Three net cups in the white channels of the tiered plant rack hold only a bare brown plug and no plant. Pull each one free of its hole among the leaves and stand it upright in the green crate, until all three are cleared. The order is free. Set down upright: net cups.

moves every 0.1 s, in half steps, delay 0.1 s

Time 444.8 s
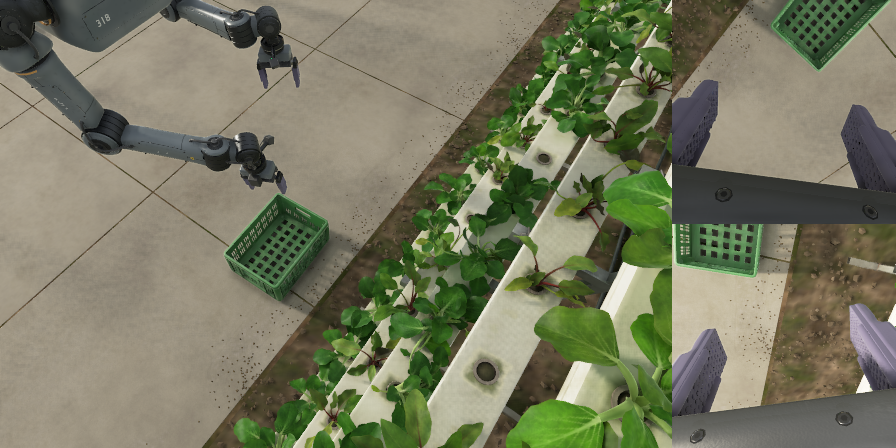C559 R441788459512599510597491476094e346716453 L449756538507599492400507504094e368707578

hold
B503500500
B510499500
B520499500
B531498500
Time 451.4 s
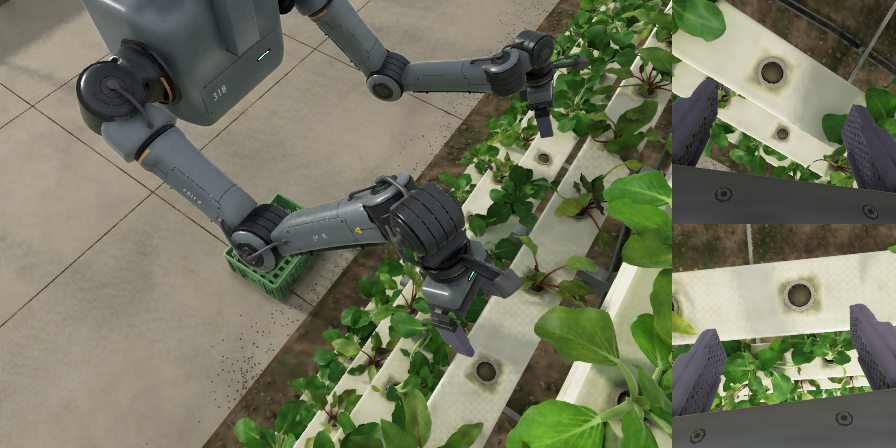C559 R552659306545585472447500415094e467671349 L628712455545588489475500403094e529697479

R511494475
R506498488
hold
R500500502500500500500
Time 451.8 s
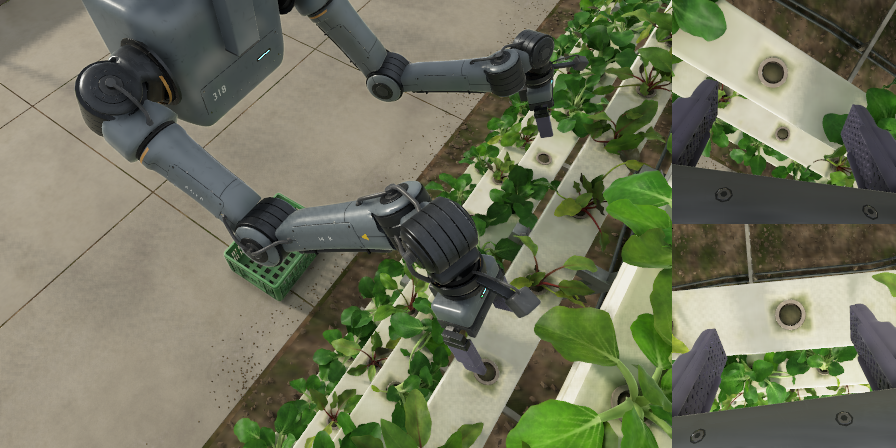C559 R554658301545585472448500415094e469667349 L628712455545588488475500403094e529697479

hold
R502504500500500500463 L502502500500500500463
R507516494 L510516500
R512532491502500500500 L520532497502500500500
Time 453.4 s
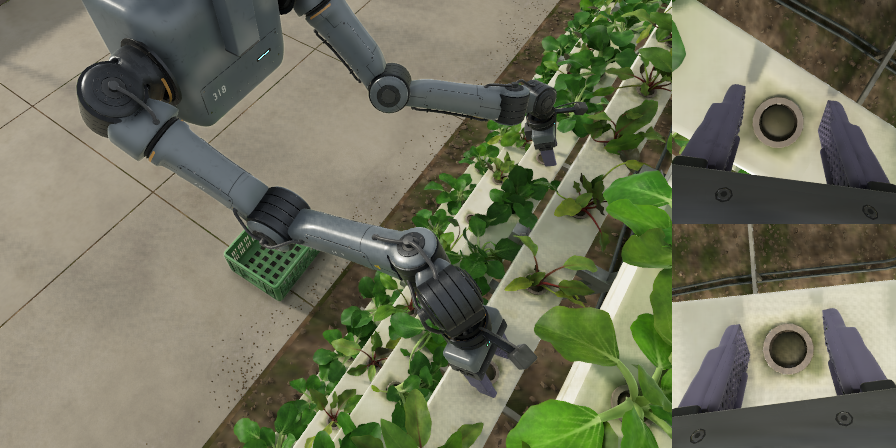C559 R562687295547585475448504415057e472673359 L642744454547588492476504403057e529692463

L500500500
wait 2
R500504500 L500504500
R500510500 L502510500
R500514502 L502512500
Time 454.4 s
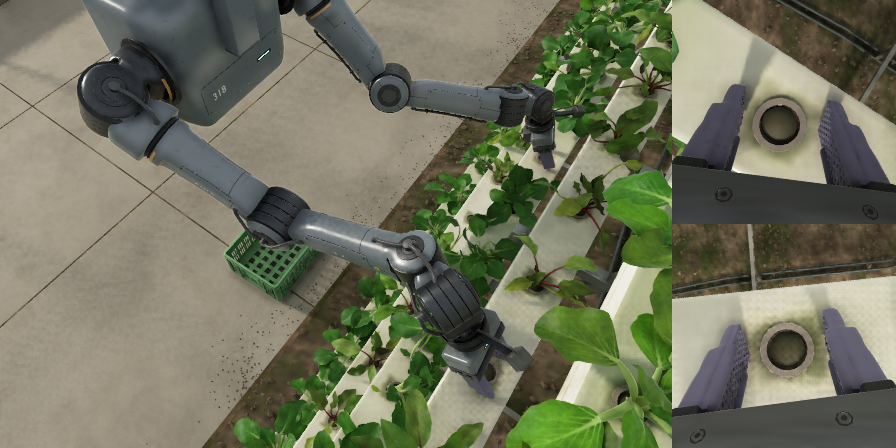C559 R562690295547585475448504415057e472674360 L642747454547588492476504403057e529691463

R500500500 L500500500
hold
hold
hold
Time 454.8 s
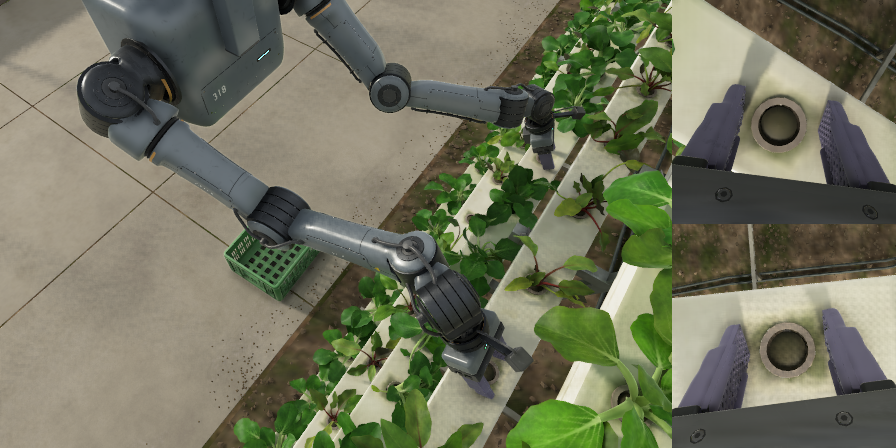C559 R563691295547585475448504415057e472674361 L642748454547588492476504403057e529691463

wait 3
R500504500
R498508500502500500500 L500500502
R498512500
R498514500500500500500
R500500500
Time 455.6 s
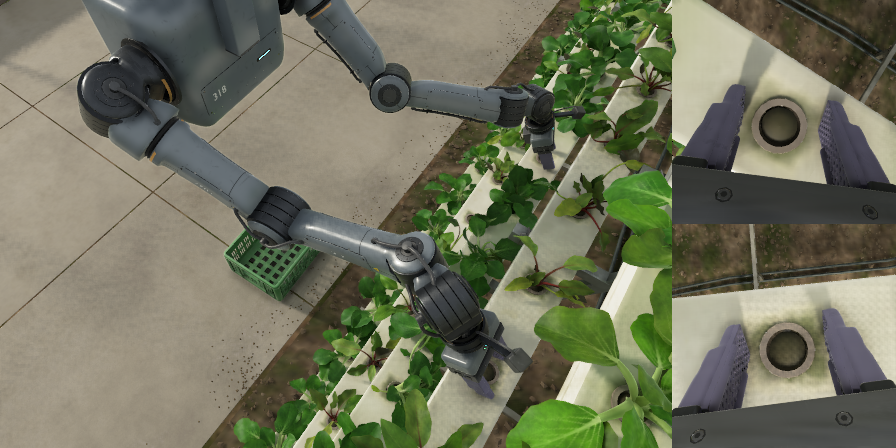C559 R563691295548584475448505415057e472674361 L642748454547588491476504403057e529691464

hold
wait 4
R500500500500500500480 L500500500500500500480
hold
hold
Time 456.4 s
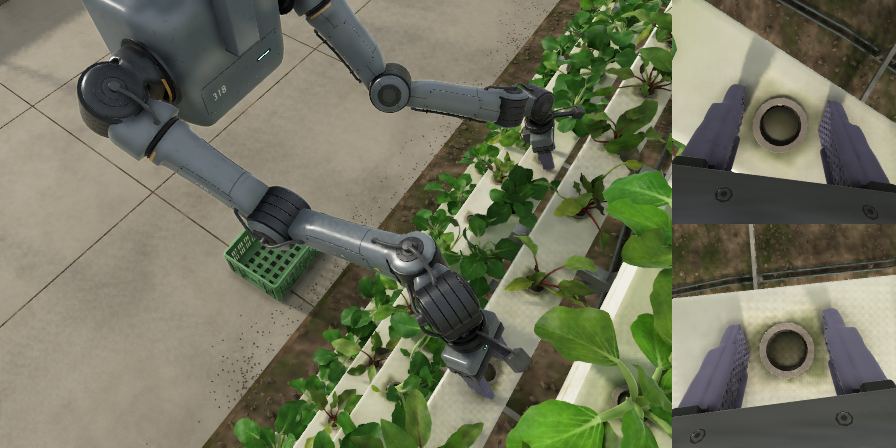C559 R563691295548584475448505415057e472674361 L642748454547588492476504403057e529691463

hold
hold
hold
hold
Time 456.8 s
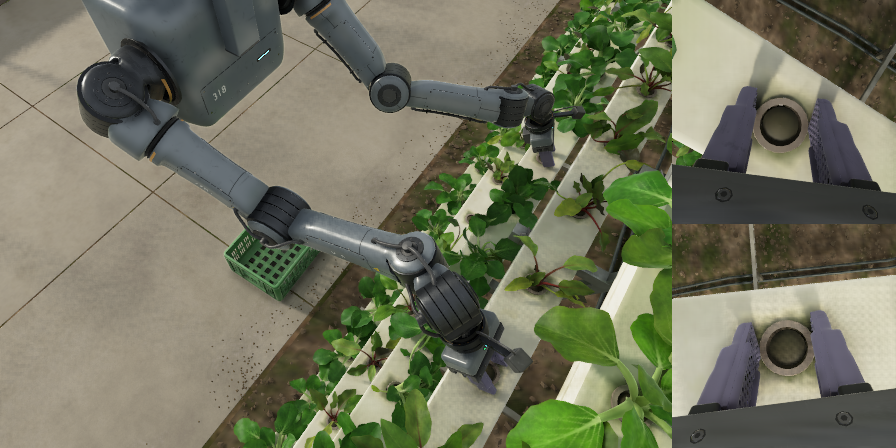C559 R563691295548584475448505415040e472674361 L642748454547588492476504403041e529691463

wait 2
Le496512517
Le494522534
Le495522540
Le497518540
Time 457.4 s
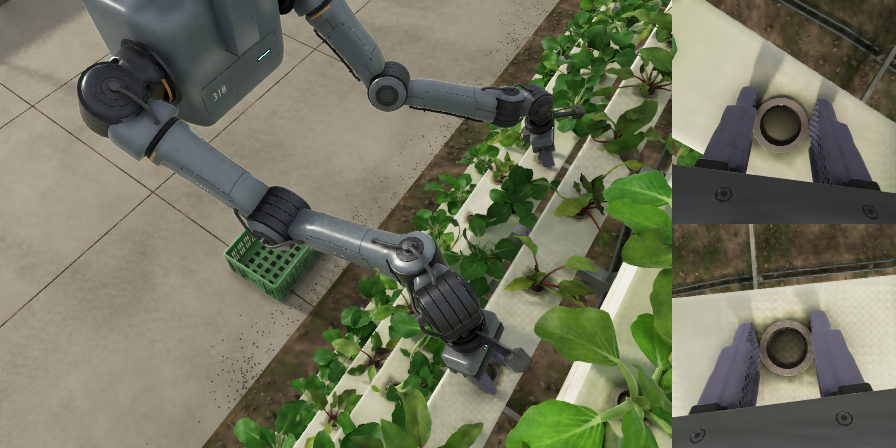C559 R563691295548584475448505415040e472674361 L642748454547588492476504403041e528694467

Le499514539
Le501512539
L500498500e502508536
R500486500 L500486500e502504524
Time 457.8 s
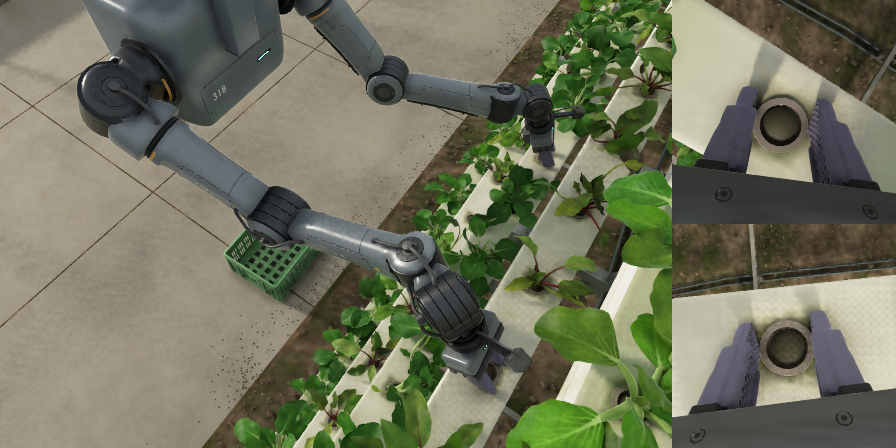C559 R563691295548584475448505415040e472674361 L642748454547588492476504403041e528697476

R500466498 L500466498
R499440496 L499444496
R495422497 L497426497
R481418517 L480422511
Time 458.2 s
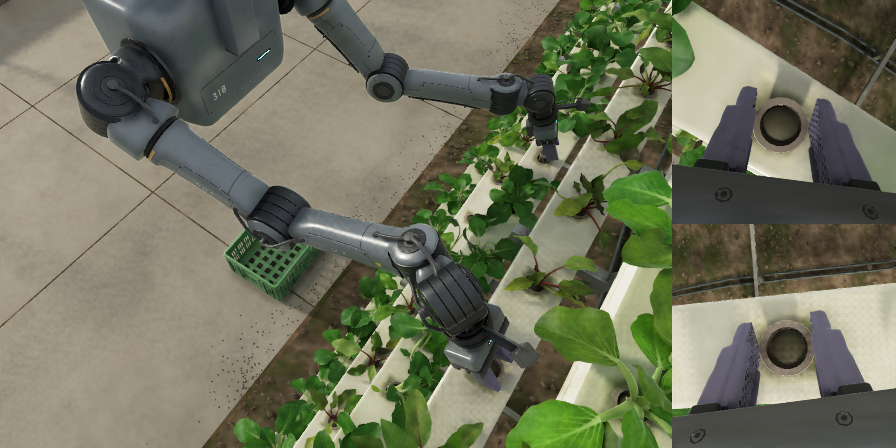C559 R562682295548584475448504415040e473671359 L642739454547588492476504403041e528698479

R461430542 L458428530
R443460563498496500500 L433456548
R435482575496492501500 L421480559
R431494582494488501500 L414496563
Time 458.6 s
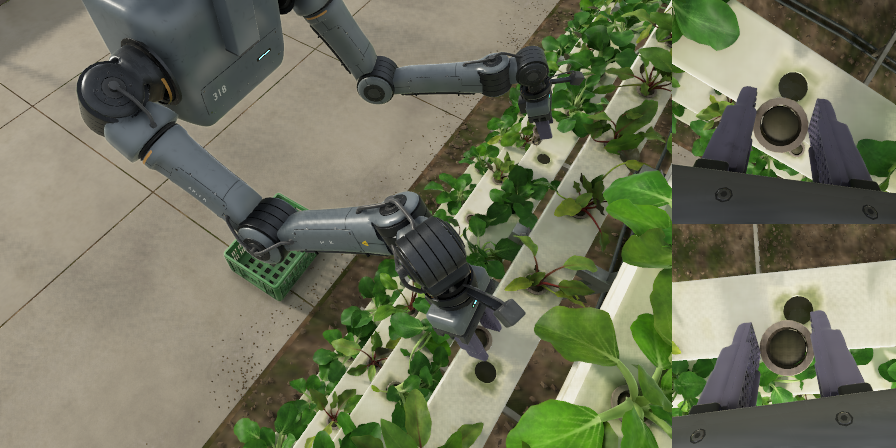C559 R553668305548584474449503414040e468673354 L631725461547588491476504403041e522702482

R429500584492484500500e435562484 L415500565
R432506586490482500500e436558490 L414504563
R434512587488482501500e437552492 L414508561
R440522586490484500500 L417526548
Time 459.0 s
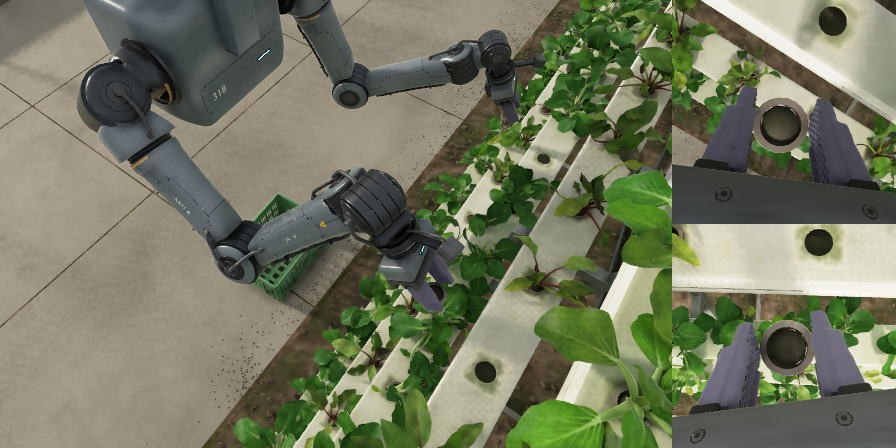C559 R538668323552582474459496409040e455686350 L612725475548588491476504403041e506712487

R448536584490484500500 L423546532504502501500
R454548585492484502500 L438566508511512502500
R460558585495484505500 L453576482519520502500
R467564580497486505500 L459576466523524503500
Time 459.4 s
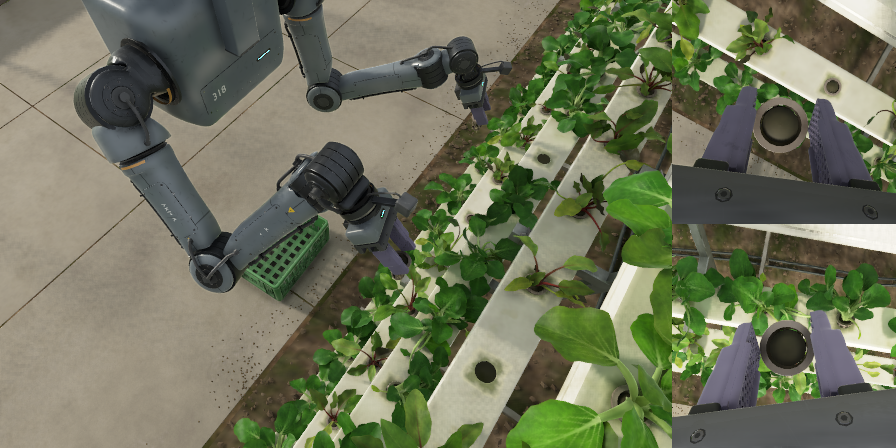C559 R527677342554580474471490405040e441696349 L597736480546588493470509405041e488716490

R471572579499488504500 L459570466523526503500e472500574
R476576575499488504500 L454566461519530502500
R480578572497486505500 L449564456515534501500
R481582568497486505500 L444560452513534501500
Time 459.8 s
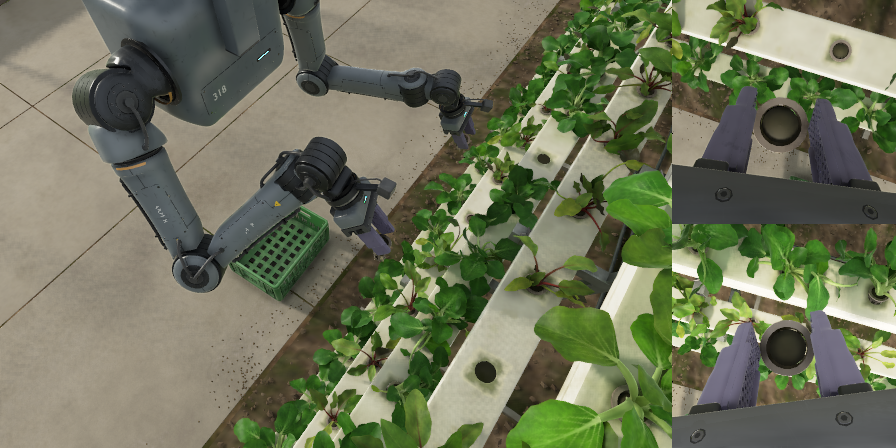C559 R521692359554581478480487403040e429703352 L587752471544590499450523416041e481717505

R479584567499486504500 L442556454513534501500
R476584565503486503500 L439552457509534502500
R473586560503486503500 L434548454503534503500e459498508
R468588557503486503500 L427546453499536504500e453498501
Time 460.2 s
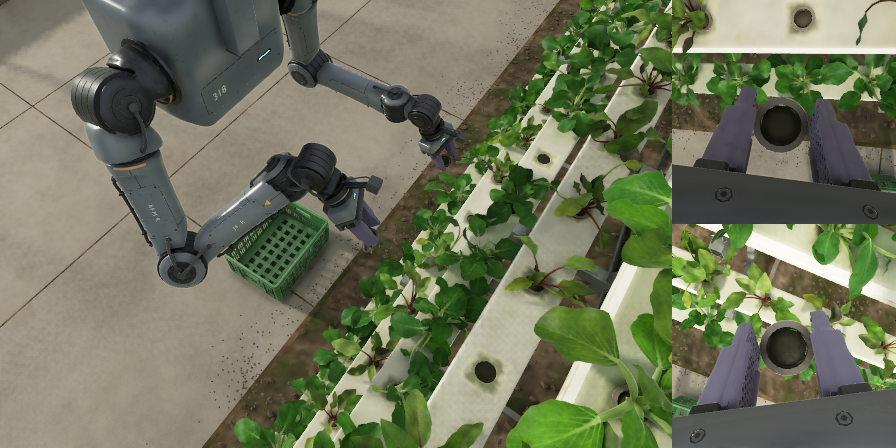C559 R516711374553583484491486401040e417709357 L574764461542590495430529434041e475715512

R465588553502486501500 L428542455499536504500e452496499
R463588552502486501500 L425536458496536507500e445496486
R462588548502484501500 L423534460492534508500
R461586546504484501500 L424530464490532511500
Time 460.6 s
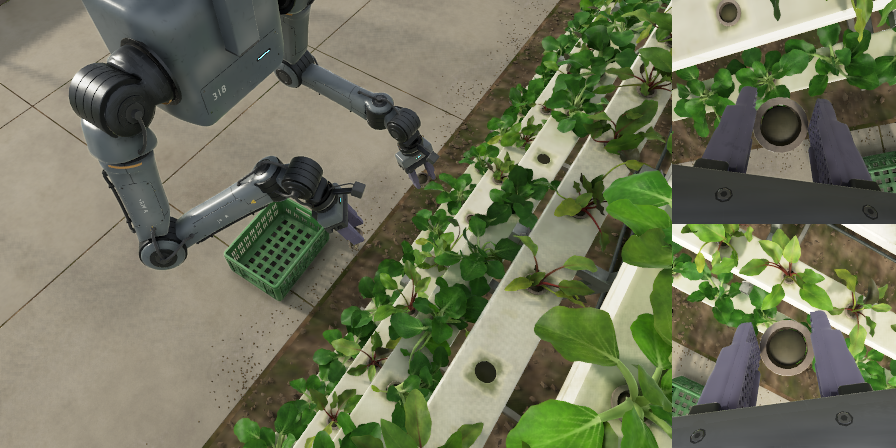C559 R508731385553584491503488401040e402714370 L557773451535592482414524455041e465715512

R459588544507486503500e416496686 L423526469490532511500
R457586537506486501500e431468689 L423522469488532511500e452494462
R452588534506484501500e452450680 L421520469485530514500e460494452
R449590537506484501500e470448636 L421518471485526516500e469496446
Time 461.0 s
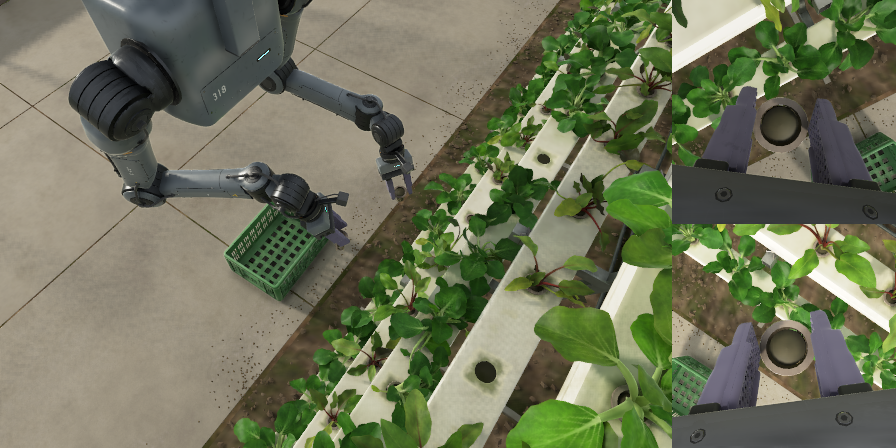C559 R499750394552585501515493401040e384713409 L540778444522592467404514476041e452714505

R449592535506484501500e476462573 L423516471485526516500e483498461
R448588531508486500500e477476532 L430514473487522513500e492498483
R450582530508488500500e481484517 L440512479492514510500e487496497
R455572527506490501500e485490506 L453510484496508507500e484494502
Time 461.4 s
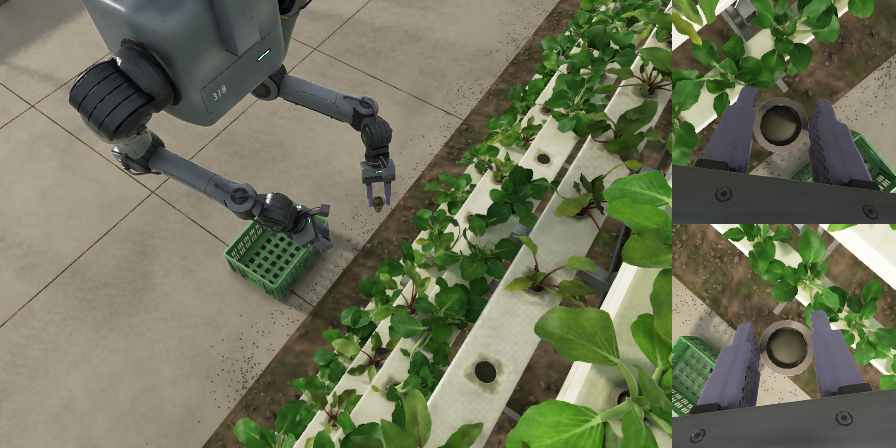C559 R487770402551585512525498403040e378705429 L524782439506589455400502492041e447713497

R463558519 L467506489
R476542512 L485502495500502500500
R483528508500498500500
R491514504
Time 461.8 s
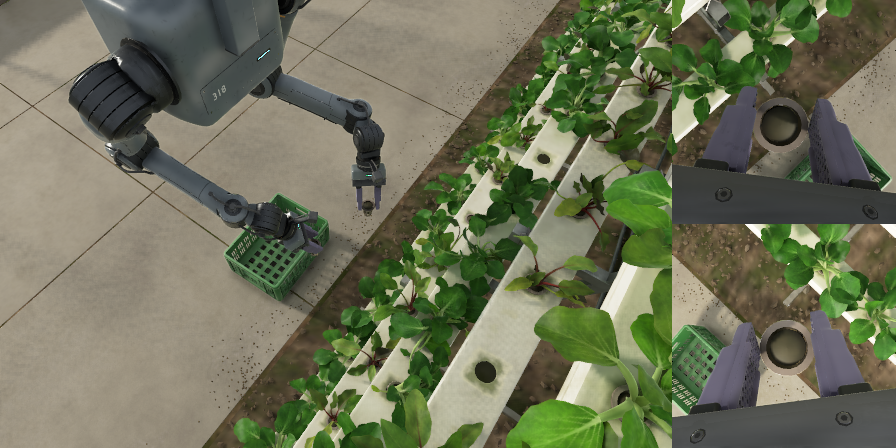C559 R480782406551585515529500404040e375703429 L518783436502589454400500495041e444711498

hold
R500500500
hold
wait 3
Le508502517
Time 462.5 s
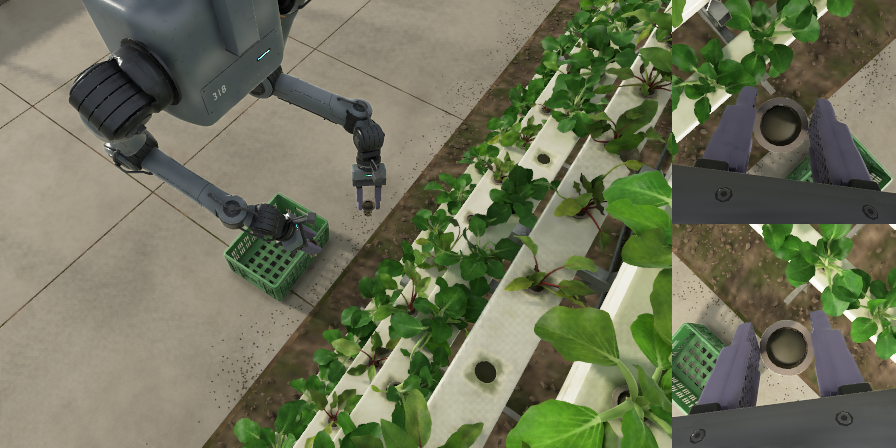C559 R479783406551585516529500404040e374703429 L518783437502589454400500495041e444711498

Le512504526
hold
hold
L500500498
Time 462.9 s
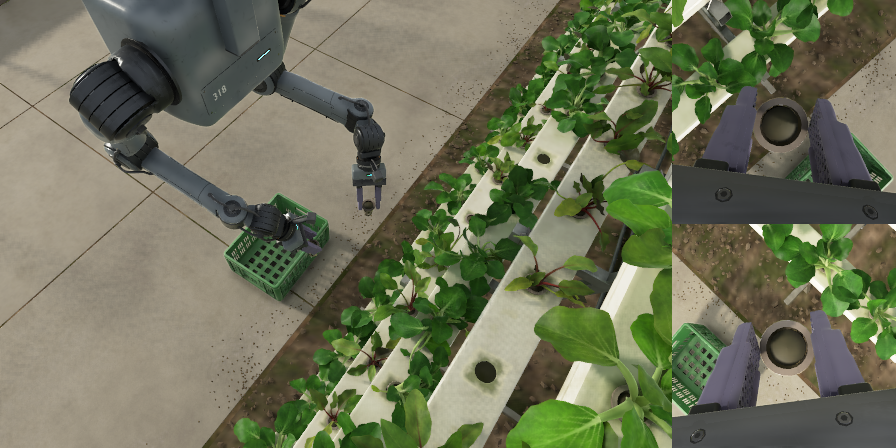C559 R479783406551585516529500404040e374703429 L518783437502589454400500495041e445712501

hold
hold
B498501503
B492503510
B482507520
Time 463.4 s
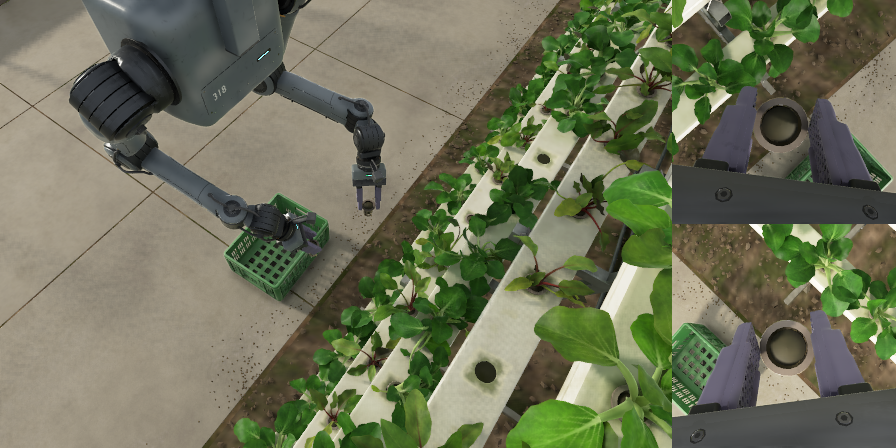C559 R479783406551585516530500405040e374703429 L518783437503589454400500495041e445712502

B473510531
B464511541
B456508550
B449506558
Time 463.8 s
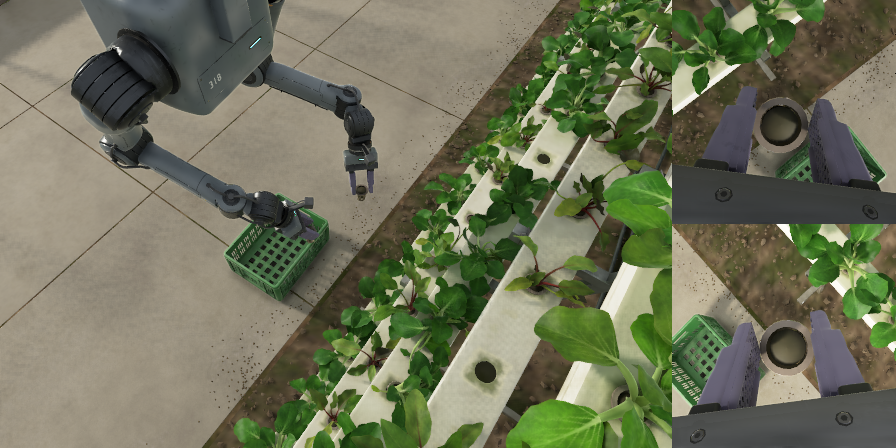C559 R476783420549585520538500408040e369703433 L512783454507589454401500486041e433712512

B443508564
B439512569
B436516572
B436520574
